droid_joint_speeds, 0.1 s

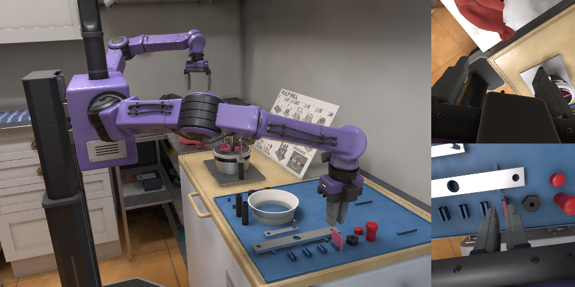R joints 107 53 45 51 99 89 -130, 571 -529 87, 0 11 -99, 100 3 0, 14. L joints 158 60 32 99 82 112 -148, 470 380 292, 0 0 -100, 71 -71 0, 94. Torso joints 688. Base. Camera 65 -1195 567, 27 91 -32, 95 -30 -5

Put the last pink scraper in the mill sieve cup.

[-0.01, 0.00, 0.00, -0.03, 0.01, 0.00, -0.03, 0.85, 0.01, 0.00, 0.00, 0.01, 0.00, 0.00, 0.01, 0.00, 0.000, 0.000, 0.000, 0.00]
